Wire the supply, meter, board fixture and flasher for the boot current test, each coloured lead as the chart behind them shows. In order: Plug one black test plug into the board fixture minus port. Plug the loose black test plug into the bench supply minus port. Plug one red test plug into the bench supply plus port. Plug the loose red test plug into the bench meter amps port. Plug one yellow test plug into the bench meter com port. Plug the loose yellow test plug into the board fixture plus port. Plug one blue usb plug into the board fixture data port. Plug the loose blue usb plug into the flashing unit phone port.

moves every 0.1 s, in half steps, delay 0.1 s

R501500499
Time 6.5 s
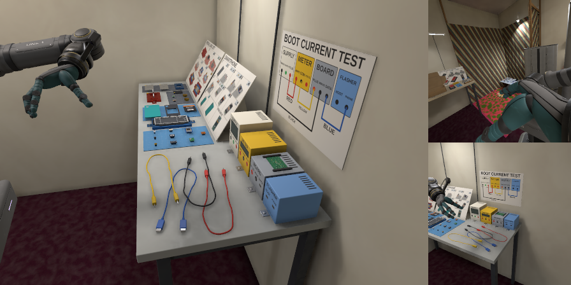C529 R425550377547556432422491438081t513490603i518589604m503590605e349544404

B502502499
B506508498
R503500500 B512515496
B518523493
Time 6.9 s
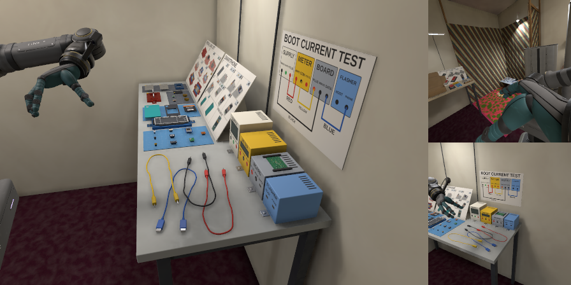C529 R426550380547556432421491439081t513490603i518589604m503590605e351544408

B524530490
B529536488
B534541487
B538545486
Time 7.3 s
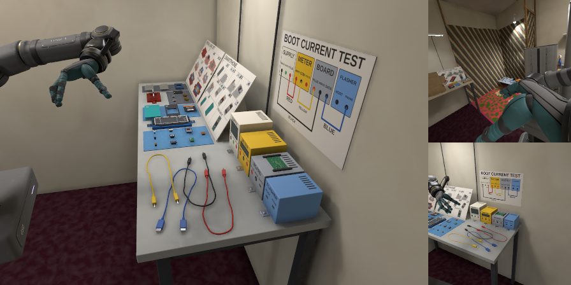C529 R432550396544556430419491442081t513490603i518589604m503590605e358544426

B541549485
B543552483
B544554483
B544554483
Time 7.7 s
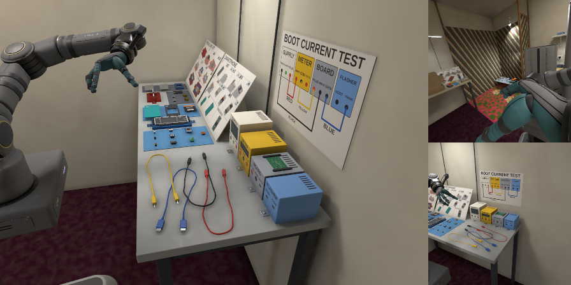C529 R441550416541556428417491445081t513490603i518589604m503590605e367544446

B543553483
B542550484
B539547485
B536544486
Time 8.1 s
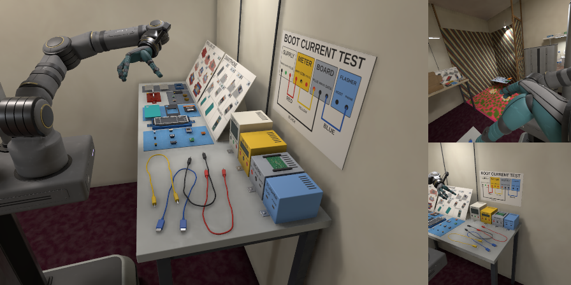C529 R453550439538556426414491449081t513490603i518589604m503590605e380544473

B532539487
B527533489
B521527492
B515520494
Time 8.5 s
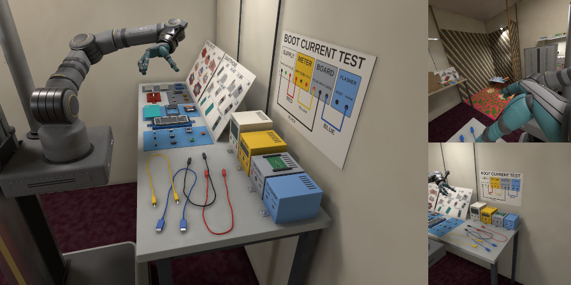C529 R463550456535556425412490453081t513490603i518589604m503590605e392544495

B510512496
hold
hold
hold
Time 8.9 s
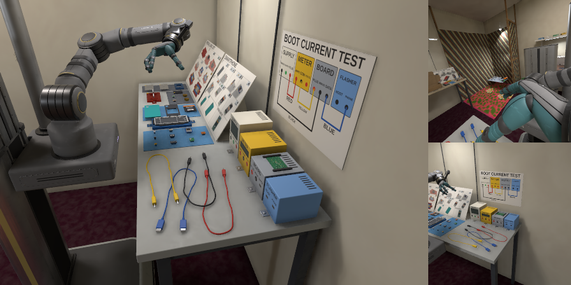C529 R465550459534556424412490453081t513490603i518589604m503590605e395544499

hold
hold
hold
hold
R505506493500492503500t500506501i500494501m500494500
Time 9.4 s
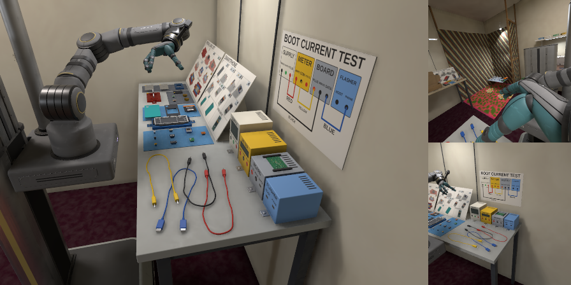C529 R464550459534556425412491453081t513490603i518589604m503590605e394544499

R508514490500482506500t500511501i500489501m500488500
R512526484499468511500t500512501i500488501m500488500
R517536480499458517500t500512500i500489500m500488500
R523548474499446520500t500511500i500489500m500488500
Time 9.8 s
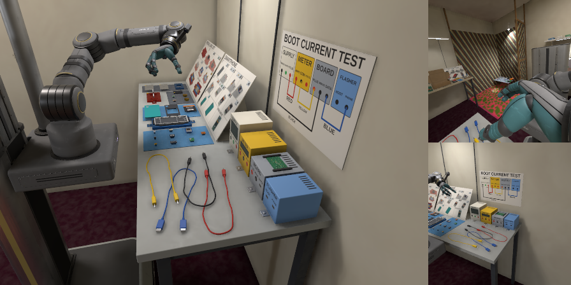C529 R466554458541557429419487442064t513501605i518577606m503578605e391544499

R527556470499436523500t500512500i500490500m500488500
R529560466499428525500t500512500i500489500m500488500
R530560465499426528500t500511500i500488500m500489500e429466467
R530560465499426528500t500509500i500494500m500495500e440460460
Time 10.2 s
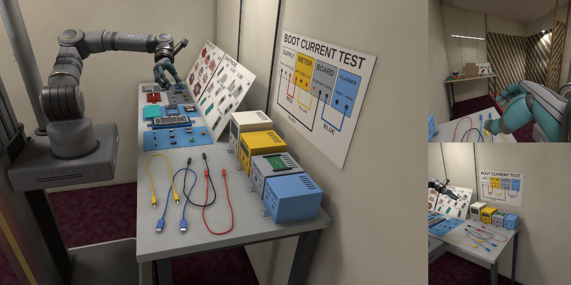C529 R471564453557564448450476417035t513515605i518563606m503563605e379541497

R532562463500426527500t500503500i500496500m500496500e451458458
R533562465499426525500i500497500m500499500e464458457
R533562465499426525500t501507498i500493498m500496499
R534562463499426525500t500502500i500499500m500499500
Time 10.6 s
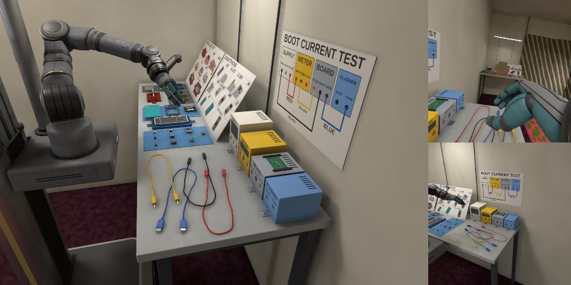C529 R477575448563573474496470405024t513520605i518556606m503558605e371534490

R534562463500426527500
R536564465499426528500
R536564465499426528500i500501500
R537564466500426527500
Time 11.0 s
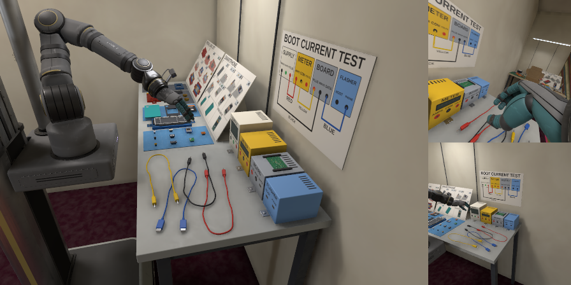C529 R483586443555584500542472414022t513522605i518556606m503557605e373526483

R536562465500428527500
R536560468500430524500e612446415
R534556469499434523500e610454392
R531548472500440518500e596466386
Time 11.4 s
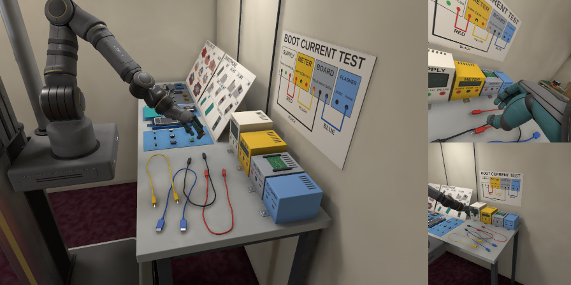C529 R488598438535591520579482441022t513522605i518556605m503557605e390516472

R531536475501446516500e586486417
R527526479501458513500e573506461
R518522484499470511500
R508518490501482507500
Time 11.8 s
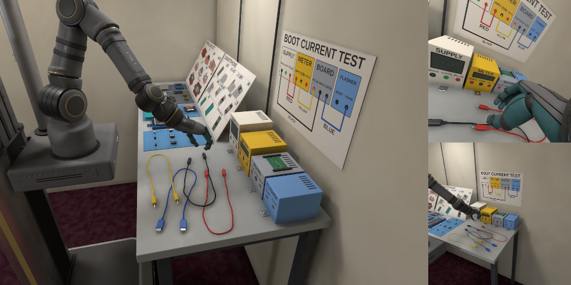C529 R493605435519594528594491468022t513522605i518556605m503557605e407512458

hold
R501502499
hold
hold
R501500499
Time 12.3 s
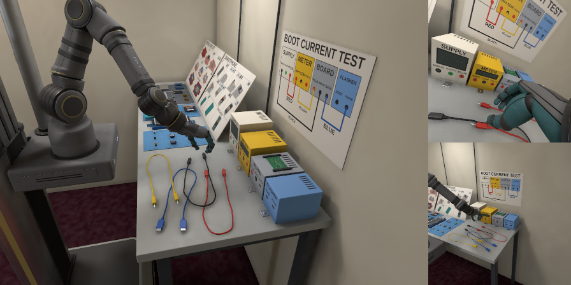C529 R493607434515594529596493473022t513522605i518556605m503557605e412514458

hold
R501502504500496500500
R502506511500492500500
R502512523500484500500
R502518536500478500500
R505522547500470500500
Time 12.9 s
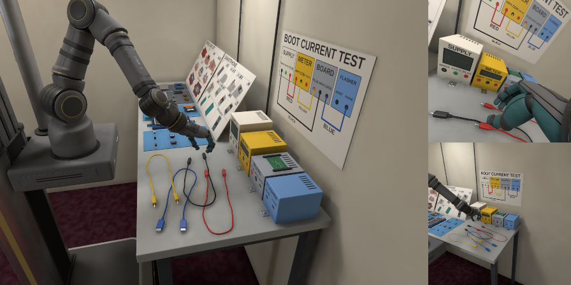C529 R493608437513594530598493479022t513522605i518556605m503557605e413515459

R506526557501466501500
R505528563501462501500
R504530564500460500500e532532533
R504528558500462500500e529534535
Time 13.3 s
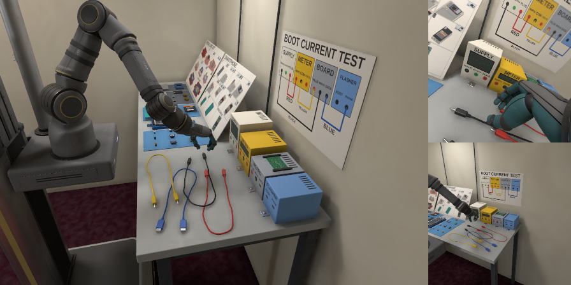C529 R494613447506594532600493500022t513522605i518556605m503557605e417518463

R503524551500468500500
R502518538501476501500
R500512527501484501500e513518518
R501508516500490500500e509514516
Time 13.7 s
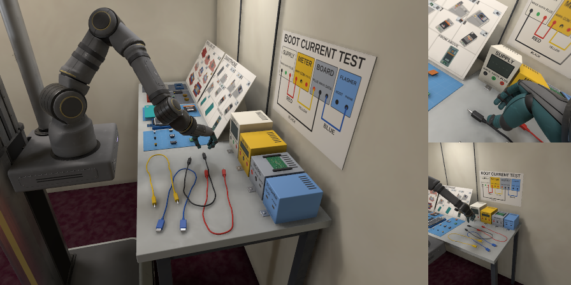C529 R494617456500595533598494519022t513522605i518556605m503557605e422524468

hold
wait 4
R501498499
R503498497
hold
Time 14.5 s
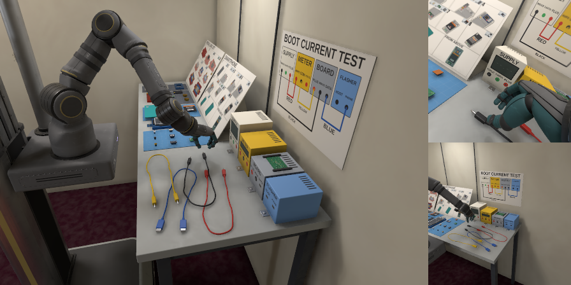C529 R494618457499595532597493522022t513522605i518556605m503557605e423525470

hold
hold
R499506501499502499500
R498512504496506498500
R497522511493510498500
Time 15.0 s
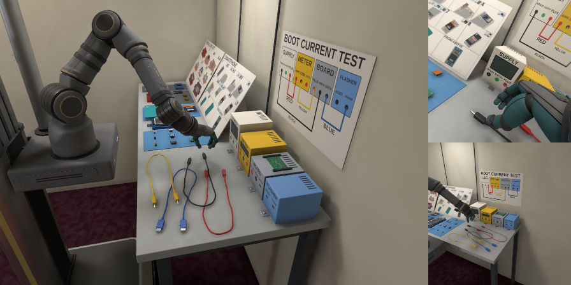C529 R494618457499595532597493522022t513522605i518556605m503557605e423525470

R496530514489512499500
R496540517489512499500
R496546514492510500500
R498542510496506498500
